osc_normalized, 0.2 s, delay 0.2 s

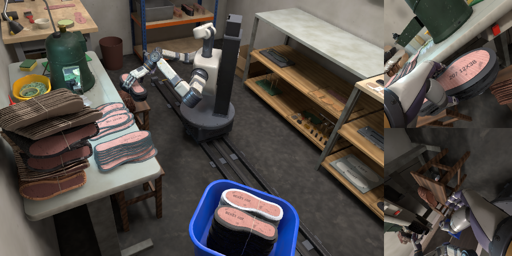R 519 -25 529, -3 95 31, 11 31 -94, 47, tips 15 16 124, 21 78 125, 4 77 125, -12 78 122, -27 80 110. L 420 504 708, 18 16 -97, -73 -64 -24, 82, tips 15 -4 124, 20 -110 122, 4 -92 126, -13 -92 121, -28 -95 107. Base. Camera -180 1946 1706, 11 -75 -65, -98 -20 6

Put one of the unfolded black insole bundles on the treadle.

[0.000, 0.000, 0.000, 0.000, 0.000, 0.000, 0.02, 0.000, 0.000, 0.000, 0.000, 0.000, 0.000, 0.000, 0.000, 0.000, 0.000, 0.000, 0.000, 0.000, 0.000, 0.000, -0.030, 0.042, -0.187, 0.022, -0.025, -0.003, -0.40, 0.000, 0.000, 0.000, 0.006, -0.007, 0.000, 0.000, 0.000, 0.000, 0.000, -0.014, 0.000, 0.000, 0.000, 0.000, 0.000, 0.000, 0.000]
